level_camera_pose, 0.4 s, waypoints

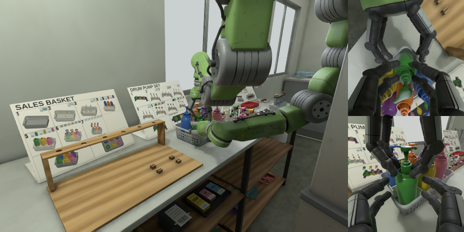R 127 326 848, -16 24 96, 99 0 17, 68, tips 18 -42 146, 18 42 146, -18 42 147, -18 -42 147. L 121 288 873, 0 100 0, -100 0 1, 23, tips 18 19 146, 18 -20 147, -18 -22 146, -18 21 147. Base. Camera 1276, 0 31 95, 100 0 0
R532582462484524596599500517068t500500500i500500500m500500500r500500500 L530572468500600500400500501023t500500500i500500500m500500500r500500500 B500500500

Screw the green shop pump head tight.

L531572468500600500401500485000t500490495i500517494m500517494r500482494
